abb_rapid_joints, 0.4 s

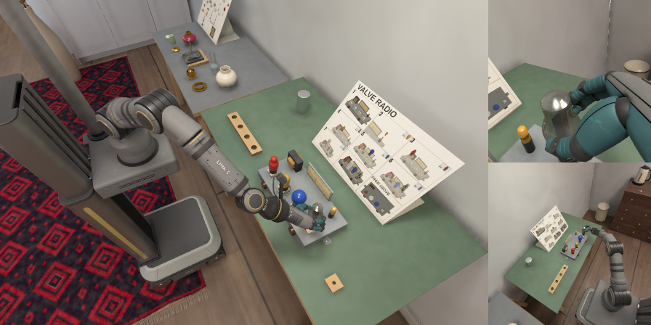R joints 57 53 -3 76 -77 -26 127, 504 -490 157, 75 18 -64, 23 -97 -1, 35, tips 12 15 104, 20 61 105, 5 64 105. Torso joints 585. Base. Camera 220 -697 835, 21 55 -81, 91 -42 -5
MoveAbsJ [57.0,52.6,-2.9,76.1,-76.9,-25.7,126.9], vmax, fine, tool0;
g_MoveTo 34.9;
Set_thumb [11.6,15.2,104.3];
Set_index [19.9,61.3,105.2];
Set_middle [4.9,64.1,105.2];
Set_torso [585.5];
Set_base [0.0,0.0,0.0];

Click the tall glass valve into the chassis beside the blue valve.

MoveAbsJ [57.3,54.6,-2.7,74.8,-77.4,-26.0,128.6], vmax, fine, tool0;
g_MoveTo 20.0;
Set_thumb [14.0,38.0,98.4];
Set_index [18.4,51.1,102.8];
Set_middle [4.9,53.1,102.0];
